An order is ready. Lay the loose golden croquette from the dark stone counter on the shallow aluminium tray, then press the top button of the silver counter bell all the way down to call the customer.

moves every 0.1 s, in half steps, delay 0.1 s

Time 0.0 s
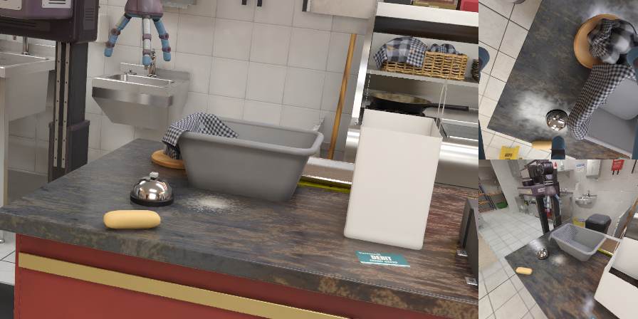C514 R441539631500600500598500479142t500418647i571541647m429541647e419477642

hold
R502500484500504500500t500506500i495497500m505497500
R506500457500510500500t500512500i490494500m510494500
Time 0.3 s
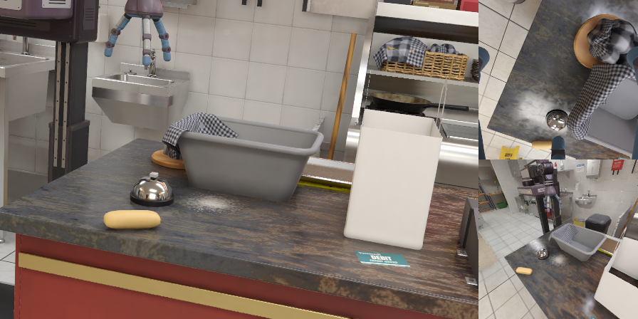C514 R441539630500600500598500478142t500419647i570540647m430540647e419477642

R513500421500520500500i490494500m510494500
R519500389500528500500t500509499i491495499m509495499
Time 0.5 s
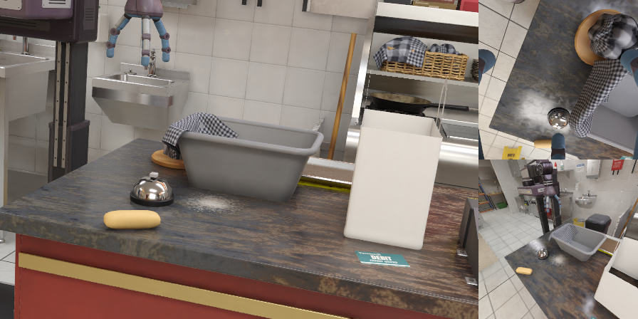C514 R441539627500600500597500476131t500427647i564537647m436537647e419477640

R522500369500534500500t500506500i491495500m509495500
R523500361500536500500t500506500i490495500m510495500
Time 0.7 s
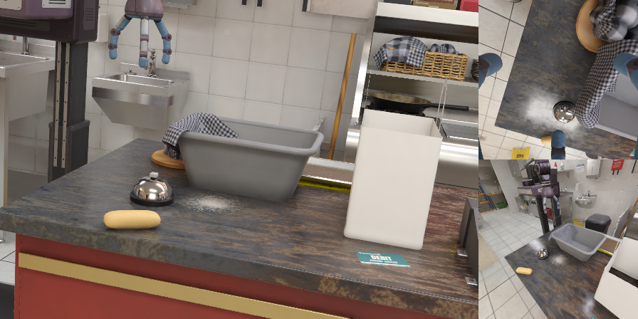C514 R443539618500600500595500468119t500432647i558534647m442534647e421477633

R524500359500536500500t500506500i490494500m510494500
R522500358498536499500t500507500i490494500m510494500
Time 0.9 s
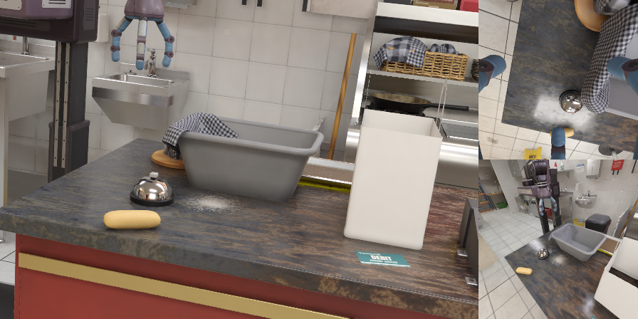C514 R445539606500600501591500458108t500435647i553531647m447531647e424477623

R522500358498536499500t500507500i490494500m510494500
R522500358498536499500t500508500i491495500m509495500
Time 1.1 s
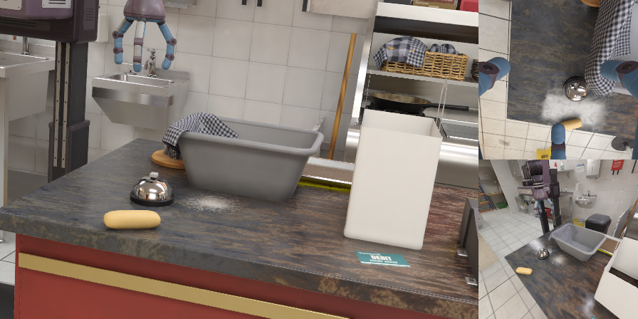C514 R447539595500600500586500449096t500439647i547527647m453527647e427477612

R522500358500536500500t500508500i496498500m504498500
R524500359500536500500t500509500i496498500m504498500
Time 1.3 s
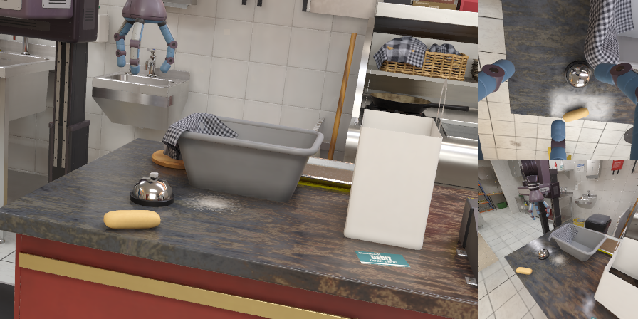C514 R449539583500600500580500440085t500444647i542524647m458524647e429477602

R524500359500536500500t500509500
R523500357499536502500t500501500i494496499m506496499
